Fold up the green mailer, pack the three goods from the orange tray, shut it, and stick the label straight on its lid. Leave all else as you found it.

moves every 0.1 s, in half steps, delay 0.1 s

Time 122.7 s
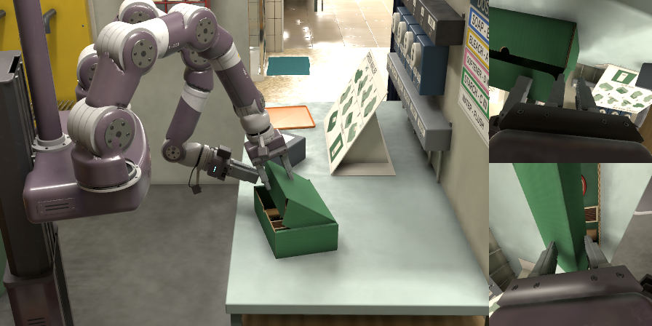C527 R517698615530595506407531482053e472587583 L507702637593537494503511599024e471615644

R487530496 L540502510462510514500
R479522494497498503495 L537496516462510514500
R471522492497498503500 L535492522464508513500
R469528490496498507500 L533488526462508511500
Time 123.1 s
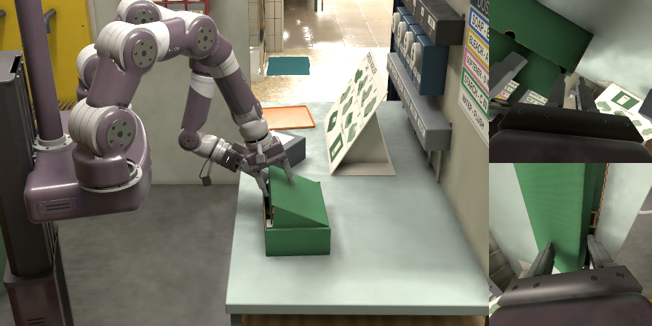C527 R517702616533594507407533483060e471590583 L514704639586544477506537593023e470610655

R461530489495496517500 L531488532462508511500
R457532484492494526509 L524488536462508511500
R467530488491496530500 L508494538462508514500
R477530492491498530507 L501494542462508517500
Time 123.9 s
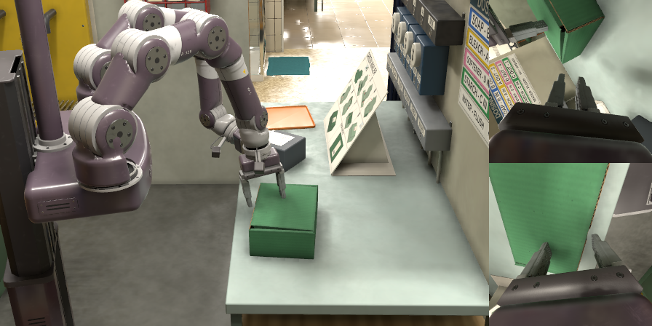C527 R509709614513599503403513481078e477591587 L518700653573540445505578563024e465611679

R494528497 L471492563464508515500
L465492566464510515500
L458490571464510515500
L453488574462510514500
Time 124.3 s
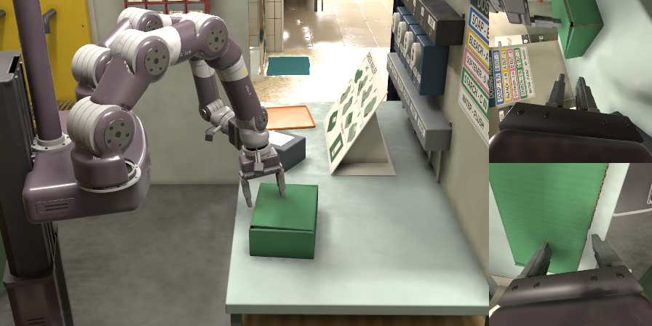C527 R509709614513599503403513482078e477592587 L511697668565529429498593537024e458617691

L447486577462508514500
L447486574465508514500
L466492548478506509500
L489498517
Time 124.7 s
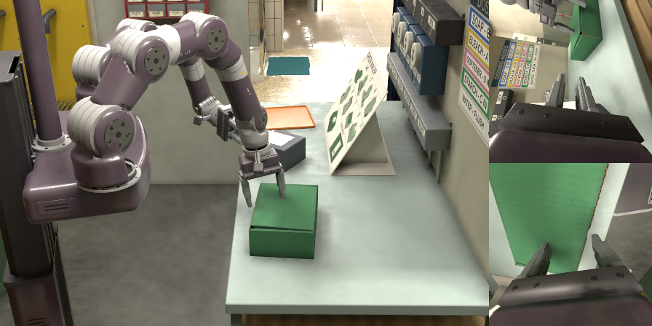C527 R509709614513599503403513482078e477592587 L501694682558517420491598515024e448627700

hold
R496526496496498510500
L503502500
hold
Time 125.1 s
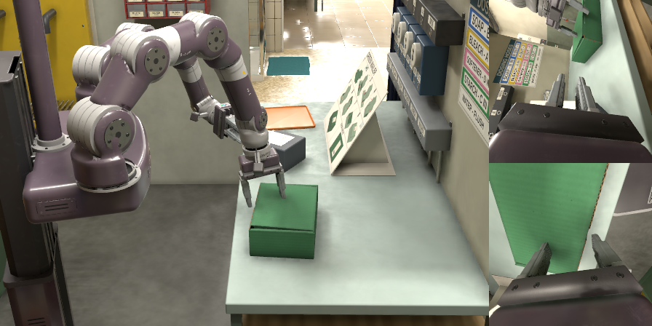C527 R509709614513599503403513482078e477592587 L498694685556513418489599508024e447629701

hold
L503502500
L504502501
L507502501
L507504501
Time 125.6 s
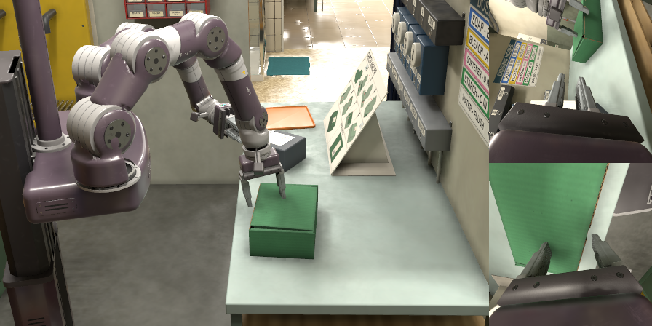C527 R509709614513599503403513482078e477592587 L498693686556513418489599508024e447629701

hold
hold
R494512497 L503502500
R494498497
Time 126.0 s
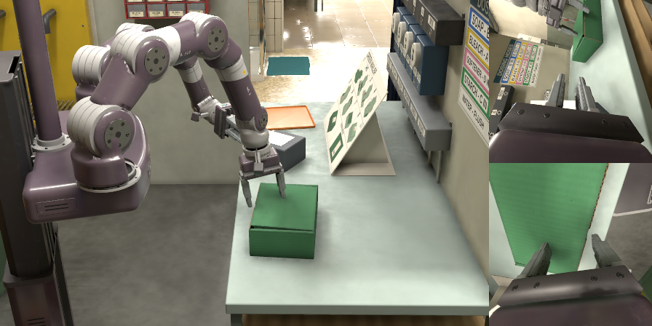C527 R509709614513599503403513482078e477592587 L498694686556513418489599508024e447630700

R496478496
R496462496499500507460
R498466490500512506460
R502482486500524506460
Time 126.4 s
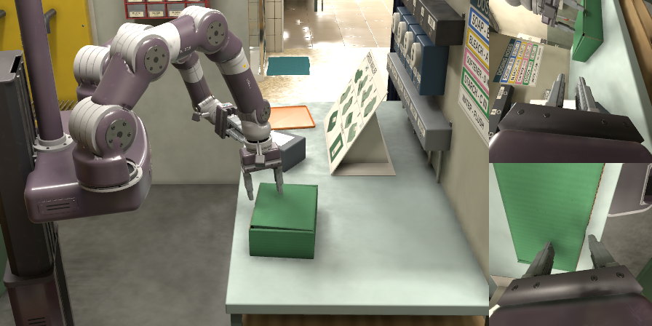C527 R508705614509600502402509481066e477588586 L499694686556513418489599508024e447630700

R505494486500530506462
R505494486500532506500
R504494484499532504500
R502494483499528504500
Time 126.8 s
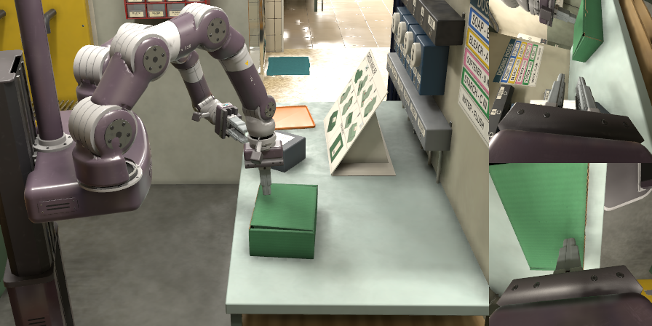C527 R510702611505600500400505504000e478586584 L499694686556513418489599508024e447630700

R502498489500518503500
R500500494
hold
hold
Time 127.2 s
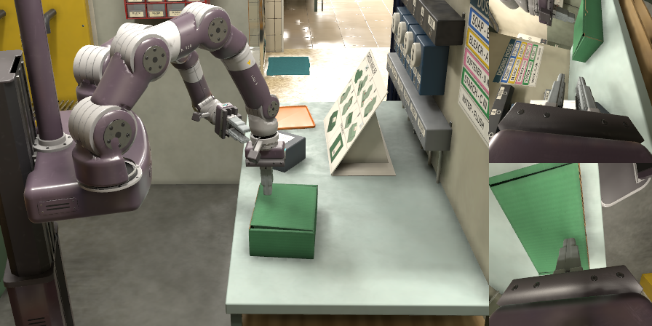C527 R510701609503600499401503515000e478586583 L499694686556513418489599508024e447630700

hold
hold
R498502496
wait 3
R484520499
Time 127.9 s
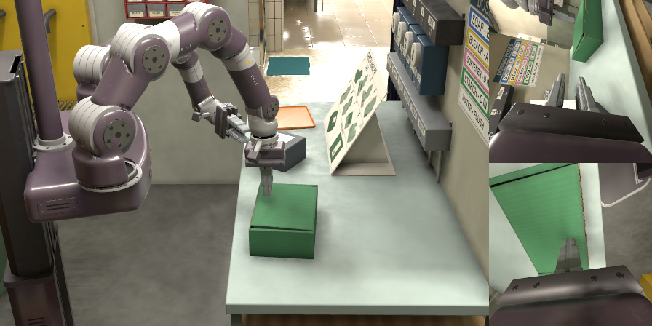C527 R510701609503600499401504514000e478586583 L499694686556513418489599508024e447630700

R473536502
R479538502
R492528500
R499524499
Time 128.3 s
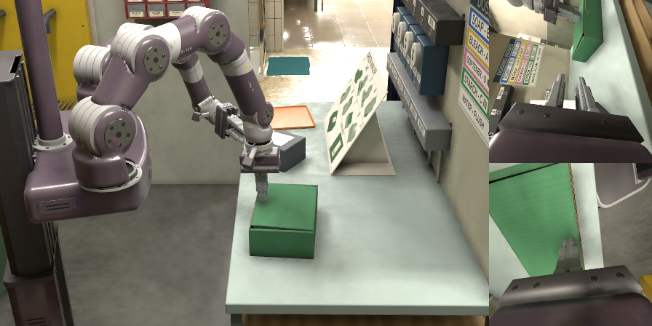C527 R507705609503600499401504514000e478589585 L499694686556513418489599508024e447630700

R499522499
R499526499
hold
R499526499
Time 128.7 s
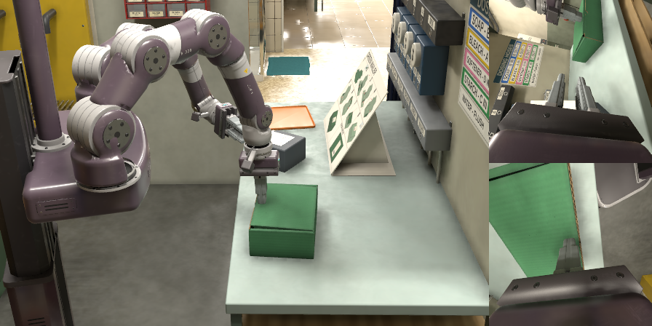C527 R506707609504600499401504514000e478590585 L498693686556513418489599508024e447630700

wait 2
R499502499
R498480496501502501500
R499474483505512510500
R499480469509524517500
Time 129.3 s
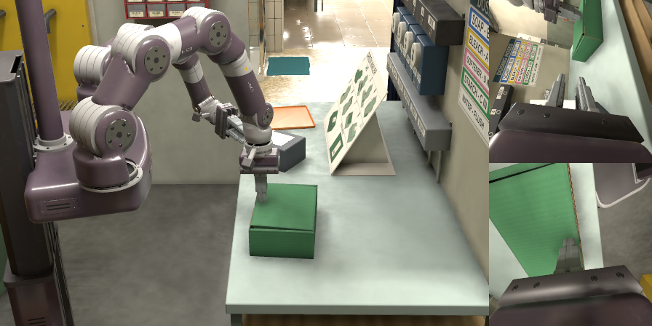C527 R506705609503600500401503516000e478588585 L499694686556513418489599508024e447630700

R499492463513530521500
R500496465513530521500 L500502494
R499496466516530521500 L509504481500498503500
R499496469518530519500 L519506465502496504500
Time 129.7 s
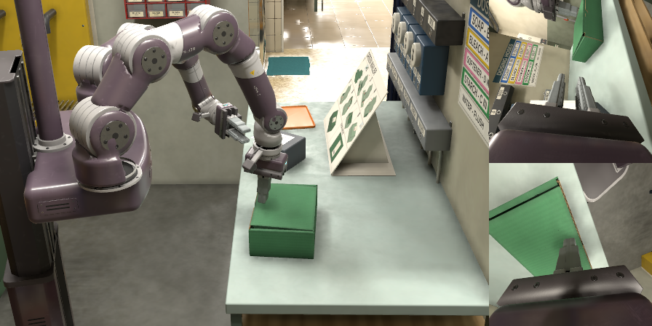C527 R507703602489599509408487536000e482586577 L499694685556513418488599508024e447630700

R500496470518530519500 L524508454500496506500
R502496469518530516500 L525508452500496506500
R502496472519532515500 L525508455500496506500
R502496472520532513500 L523508455500496506500
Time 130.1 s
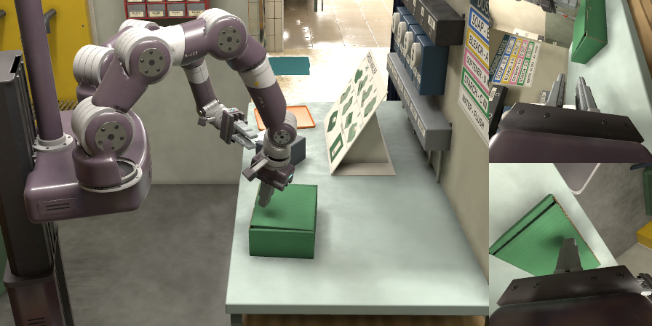C527 R507701596480595525420470552000e487586568 L505695677558516420484598508024e452627697

R503496473520532511500 L523510455500496506500
R503498473520532511500 L523508455502496507500
R503500473519532509500 L523508455502496507500
R506498473520532508500 L524508457500496506500
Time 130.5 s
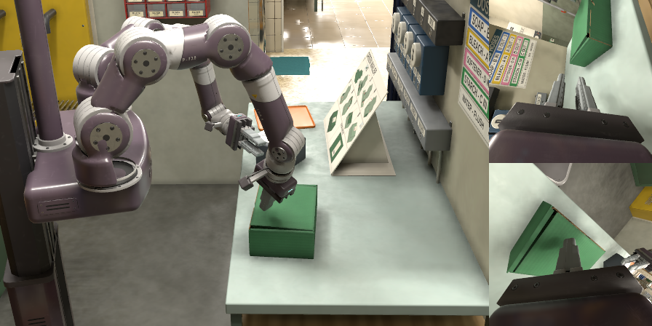C527 R508700591481588543438455564000e489587558 L510697668559519422479598508024e457624693

R506500473519534506500 L524510457500496506500
R506502473519534504500 L524510457500496506500
R506502470517536502500 L524514457500496506500
R507504469516536501500 L524516460500496506500
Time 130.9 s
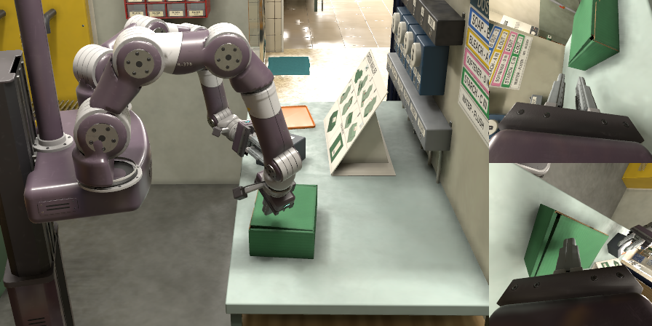C527 R510700585490581558456444570000e490589549 L516699658561521423475597507024e463623688

R509506467513536498500 L523522461500496506500
R509508467511538497500 L524524462500496506500
R510512466508538497500 L524528465502496507500
R512518464505538494500 L524530468
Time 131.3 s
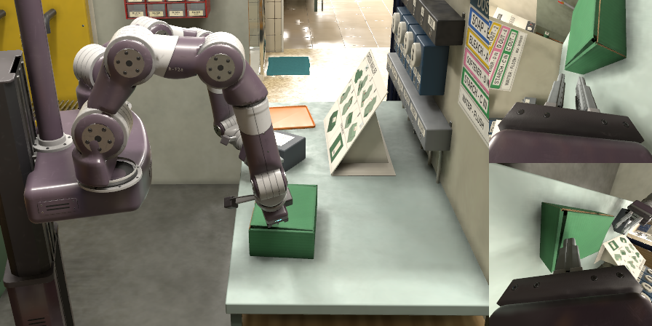C527 R512701579507575565476438574000e488591541 L521703650562524425471595506024e468625682

R513530468500538492500 L524532468502496504500
R513540471493536488500 L525534471500496506500
R512552478484528482500 L525534471502496507500
R510556490478520482500 L522532471500496506500
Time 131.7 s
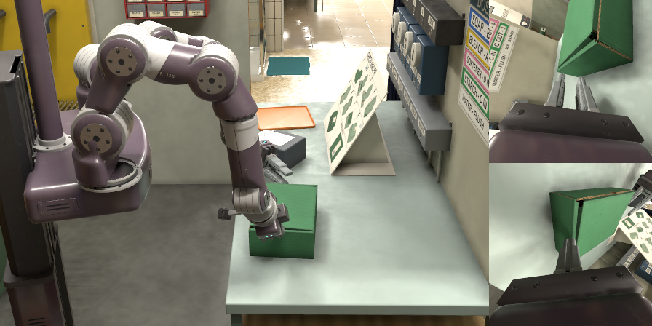C527 R515708572529575559491440580000e484596537 L527710644562526426467594506024e472629676

R504546507483512489500 L512522470500496503500
R503528520491506495500 L499514472
R502512524 L495504476
R499504518 L494502483
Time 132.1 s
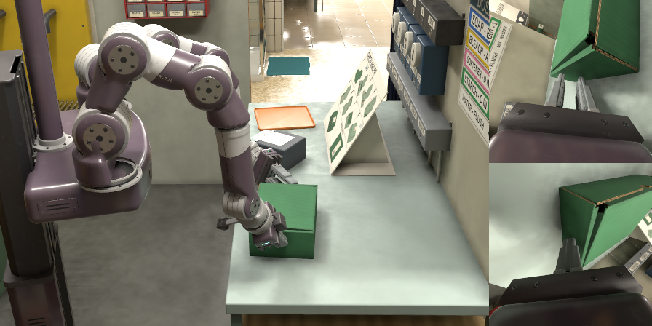C527 R516716574538578550494449586000e481602543 L529714638563528427465593505024e475633671

R499502516 L494502483
R502502516 L494504480
hold
R503502514
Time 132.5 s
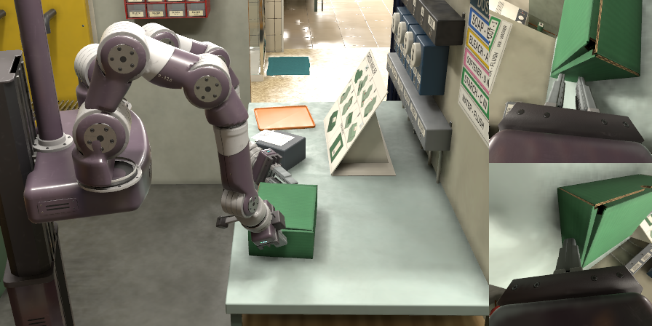C527 R516716575538579548495450586000e480602545 L529713638564528429465594505024e475632670

hold
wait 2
Le510500495
hold
Le518498498
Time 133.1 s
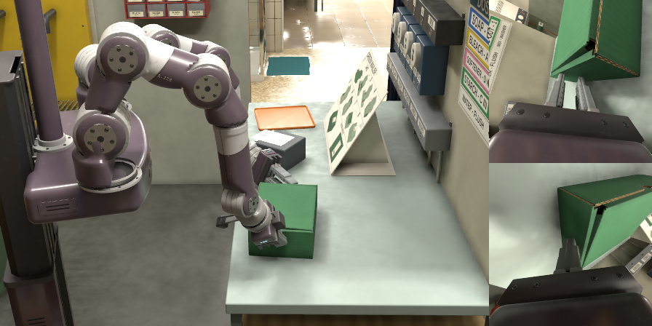C527 R516716575538579548495450587000e480602545 L529713638565528429465594506024e476631671

R503500514504496501500 L492502482497504503500
R500494514506496505500 L492498485500504508500
R499486516506498511500 L492490485499504516500e517466497
R498476514506498520500e509488503 L490480485501504525500e520446497
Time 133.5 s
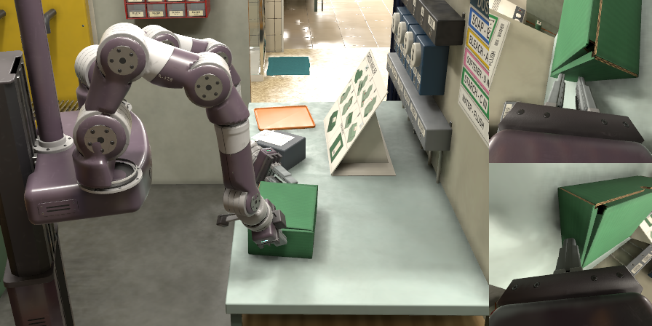C527 R516716575536580548495450586000e481602545 L529713638564530429463593506024e477630671

R493470513508498527500 L485476486502506532500
R491470513509498531500 L481476485504506537500
R485476513511498535500 L477480487505504538500
R481478515511498535500 L473484488505504538500
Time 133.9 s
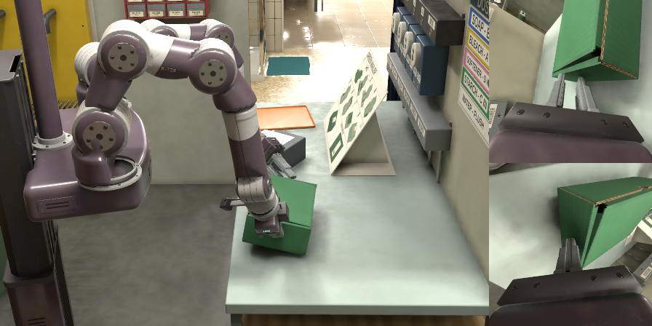C527 R514710575520584551507447585000e483595544 L527707638555546430442581508024e479617671

R474482516511498535500 L469486490504504539500
R468484517511498535500 L463488490504506539500
R465486517511498535500 L457490490504506539500
R462490517510498536500 L454492490503504541500
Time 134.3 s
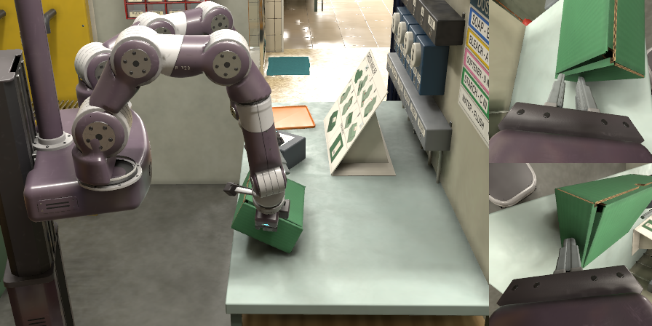C527 R508706576498584555520447582000e490590543 L521704639540562432423563512024e478604669

R462492517508498535500 L457494490503502541500
R468494514508500532500 L464498491503502535500
R476496514508500527500e527512501 L474500490502502530500e502494489
R485498510506500520500 L478500488499502524500
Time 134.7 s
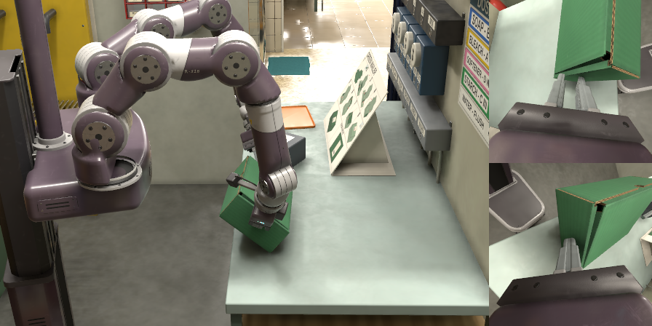C527 R502704577479579558532450580000e494591543 L515702640523573435410541514024e478597667

R489500509506500514500 L481502485498500517500
R493500510 L484504485497500509500
R496500510503500503500
hold
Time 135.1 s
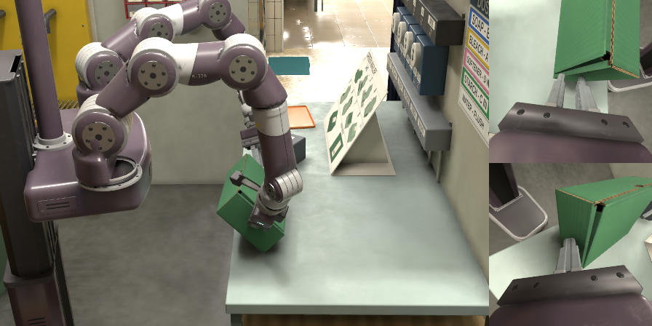C527 R500703578472576559536452580000e497592542 L512702640516576436407532515024e478596665

hold
hold
R465502517504502498500 L463500493
R440502520504502496500 L438500496494500500500
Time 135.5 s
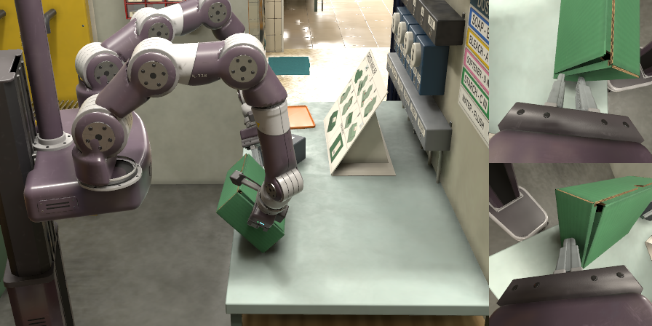C527 R500703578472576559536452580000e497592542 L512702640516576437407532515024e478596665

R476500514 L474500490494500497500
R526498505501500496500 L523504481
R510502507503500500500 L505506483
R467504515 L459504491
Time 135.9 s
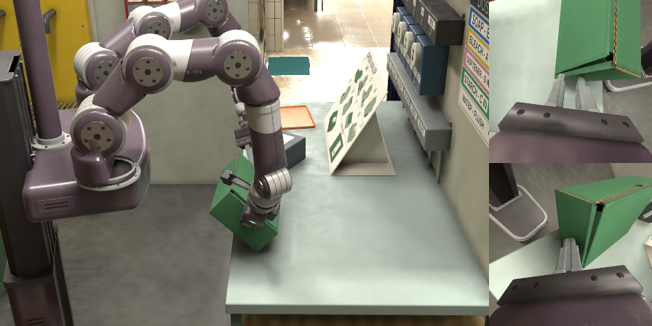C527 R497703578475577558535451580000e496591543 L510702641517575436407534515024e476595667

R471502517503500491500 L466502493494500492500
R512502508499500480500 L509504484492500479500
R551506501498500470500 L547510476489500471500
R568510498499500466500 L561512473490500466500
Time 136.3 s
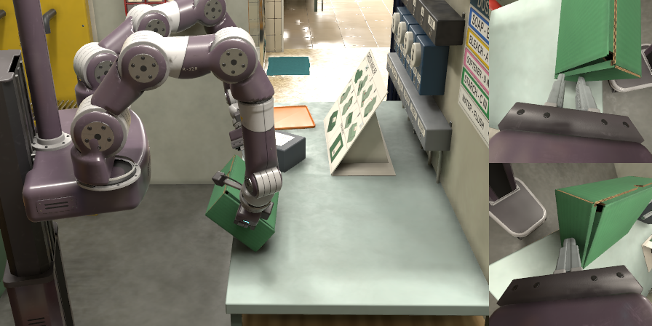C527 R495704578481580557530449581000e494590544 L508702641524572435411543515024e475595669

R564512499497500465500 L557514474490500464500
R557512501497502465500 L550512476489500462500
R548512504497502465500 L542512479487500461500
R544510506499500463500 L536514479489500462500
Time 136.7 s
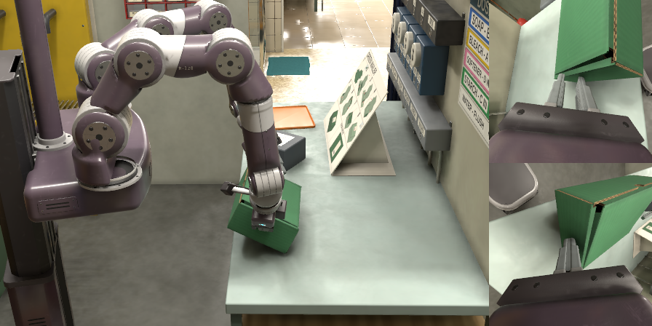C527 R508706576501584554518447583000e491590543 L521704639541561432425565513024e477603669

R537514504497500462500 L530518479490500461500e516560507
R530518506497500462500 L523520481489500462500e517564508
R522526509498500468500 L512528481489500465500
R513532509499498472500 L505534483491500469500
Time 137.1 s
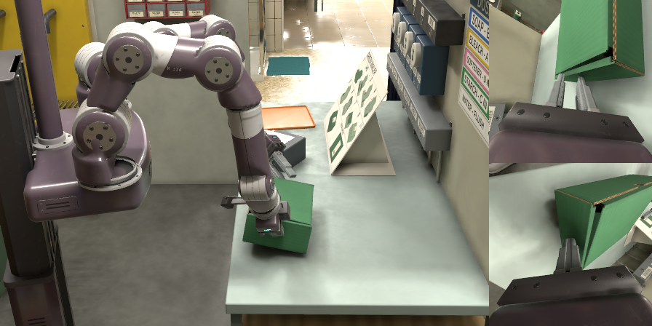C527 R515710575522583551504447585000e486593544 L528707638555545429445583510024e480614671

R509528511501498476500 L501530484492500476500
R506522511501498482500 L497528483494500483500
R505516510502500489500 L497524483494502489500
R505514510503498491500 L495524485496502496500
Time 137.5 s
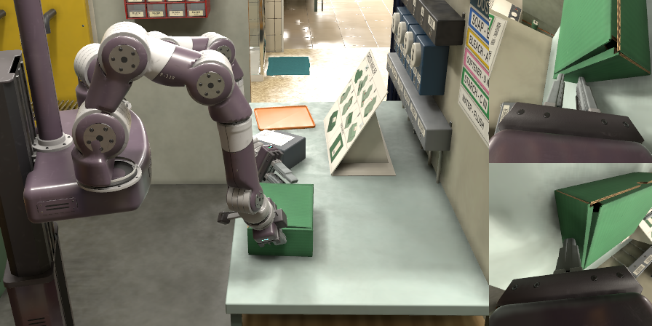C527 R515715575534580549497449586000e482601545 L529711638562532429461592507026e479626672

R504508507 L497524492
R501506499 L500510500
R498500484 L500498514
R493490472501498501500 L502488530
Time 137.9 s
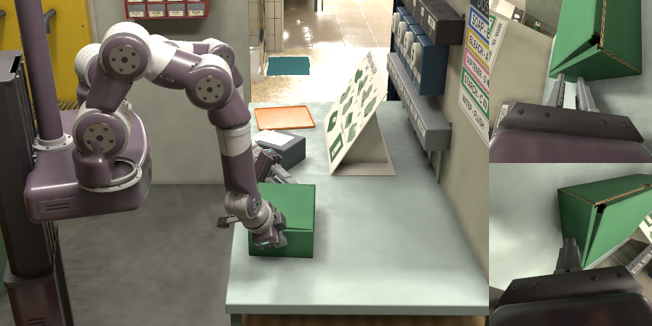C527 R516716574536579550495448586000e481602544 L529714638562531428461592506024e479630673

R492464479512492508500 L494474536
R487444496519484515500 L483464530
R485438510518474516500 L478458526
R482444519510468515500 L477458525
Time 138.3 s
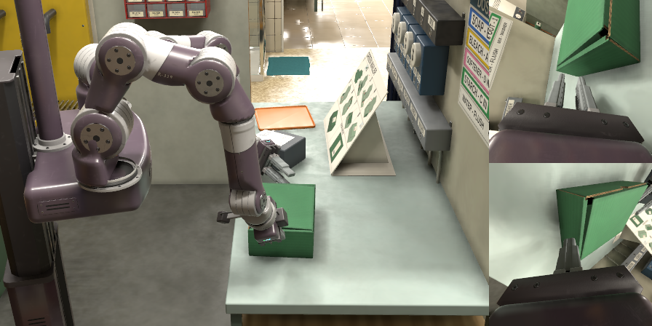C527 R514708571527576559492441580000e483597538 L527708645562531428461592506024e476626677

R481456526503462511500 L477458525
R481468532497460509500 L478460523
R484480534493460504500 L486474515
R486488533489462503500
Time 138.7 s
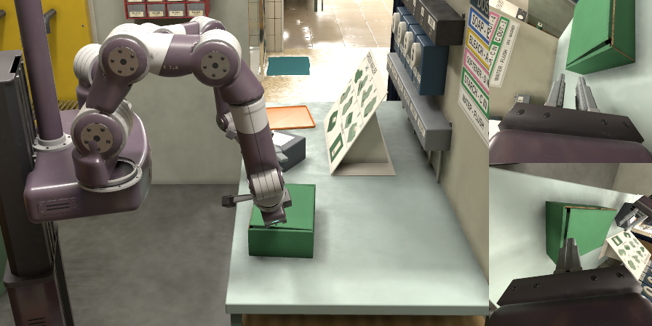C527 R511699577505577564476439576000e486589539 L523700650562531428461592506024e473617681

R487492532487462502500
R488494530486464500500 L499502499
R488496530486464498500
R487498529484464496500
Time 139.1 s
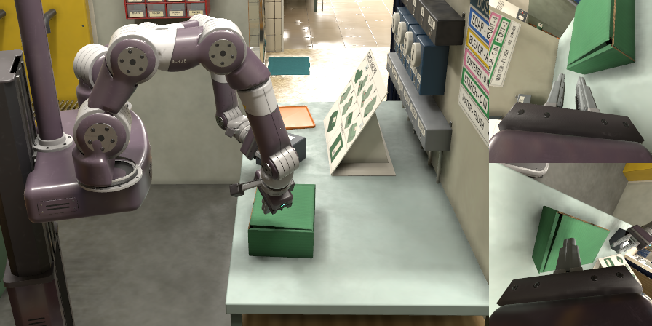C527 R509697584489583555457446572000e488586546 L523699650562531428461592506024e472616682

R488500527483466495500
R491502527483468492500
R494504527481468491500
R494504527481466491500
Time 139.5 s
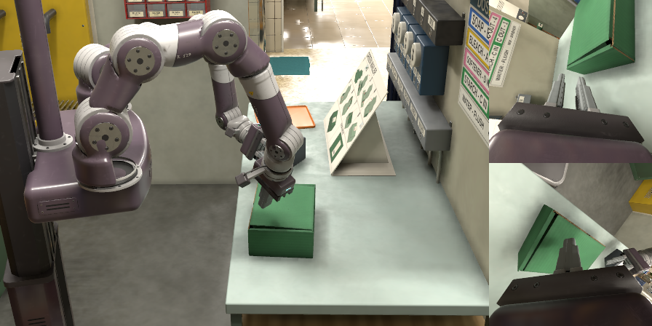C527 R507697590481589541437457565000e487584555 L523699650562531428461592506024e472616682

R494504527483468489500
R494506527481468488500
R495508528481470485500
R498508528482470484500
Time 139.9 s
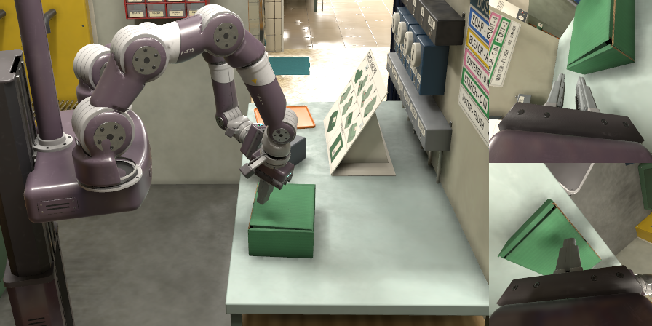C527 R506698595480595523420471553000e486583565 L523699650562531428461592506024e472616682

R498510528484470482500
R498510531484470482500
R498510534485470481500
R498510534487470479500
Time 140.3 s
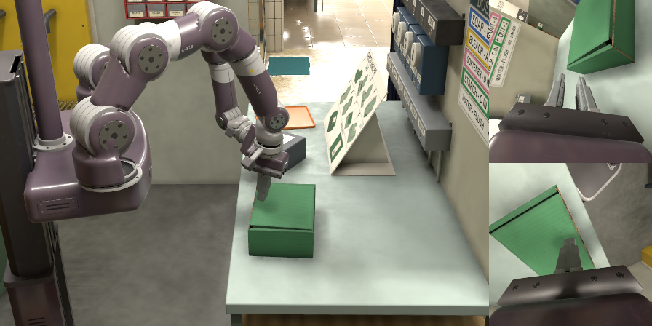C527 R506700602489599508408487536000e482584574 L523699650562531428461592506024e472616682

R498510534489470479500
R501512534491472480500
R501522523494482486500
R500532508
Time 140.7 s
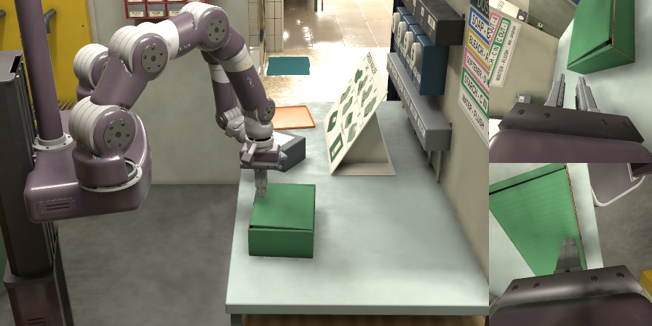C527 R506702609502600500401502517000e478586583 L523699650562531428461592506024e472616682

R497536497
R500530497
R499526499
R499524499
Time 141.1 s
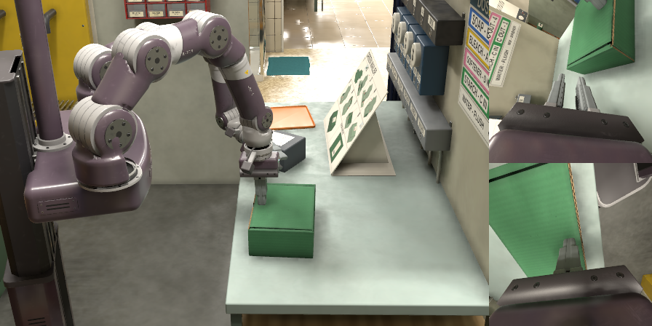C527 R506709610504600499401504516000e478591585 L523699650562531428461592506024e472616682

R499516499
hold
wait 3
L499500499
L497500500
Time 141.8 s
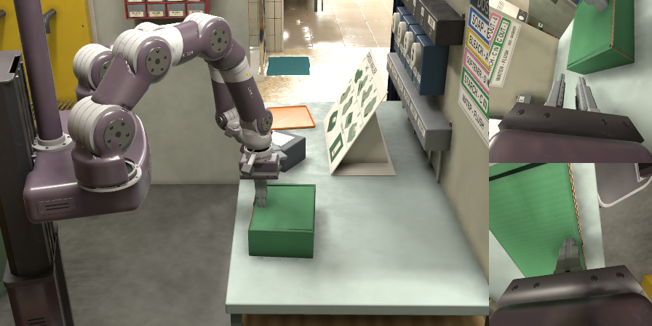C527 R506710610504600499401504516000e479592586 L522699650562531428461592506024e472616682

hold
hold
hold
R497486497 L491490513500502494500
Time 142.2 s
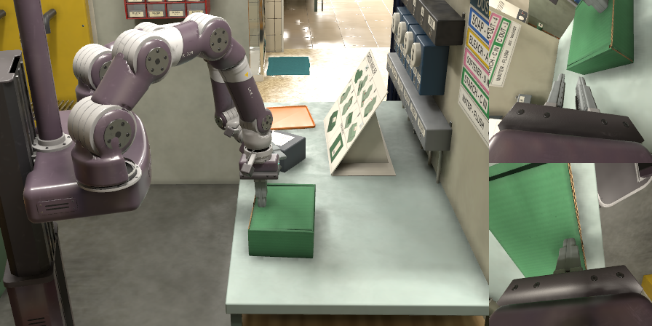C527 R506710610504600499401504516000e479592586 L522699650562531428461592506024e472616682

R498458496 L481478526500504486500
R500428486500498500500e487436479 L476472535499506483500e485498516
R499418469499496499500 L474472533498506484500
R514432447 L476472532500506486500
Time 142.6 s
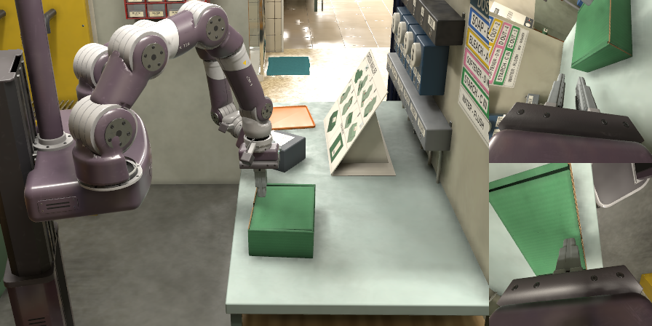C527 R506699608504600499401504515000e477585583 L519694656562525426470595507024e469615686

R529454428500496500500 L476474532500506486500
R543472419500496500500 L477472533501506484500
R548484416499496499500 L477472533499506483500
R550488415 L476472532498506484500
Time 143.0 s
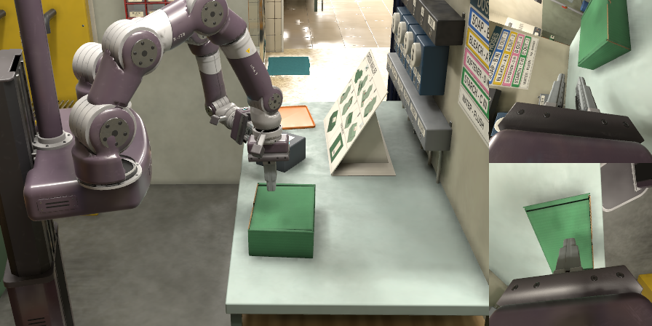C527 R513690594505600500401505512000e477575573 L514689663561519423480598508024e463614691

R549490412497498497500 L477476530500504486500
R549490412497498497500 L485484519500502492500
R549490412499496499500 L495494506498502496500
R550490415499496499500
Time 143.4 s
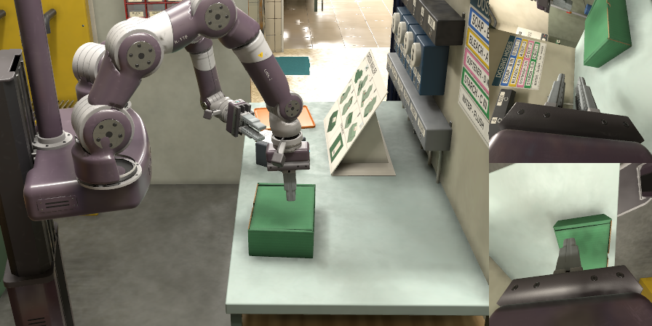C527 R523688579506600500401506510000e482574563 L510684669561514422488599508024e459613695

R547492421
R529494448497498497500
R511498477
R500500494499500499500
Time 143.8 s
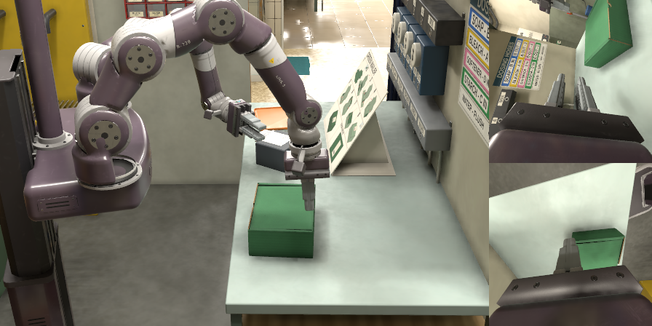C527 R532686564506600500401506508000e486574554 L510684669560513421489599507024e459614695

hold
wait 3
L497500497
hold
hold
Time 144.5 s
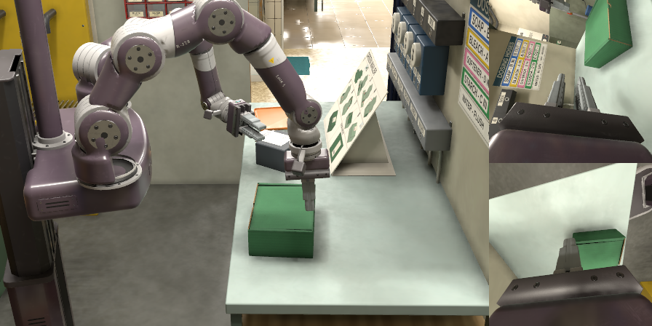C527 R532686564507600499401507508000e486574554 L510684668560513421489599507024e459614695

hold
B500503500
B500511499
B499522497
B499534496
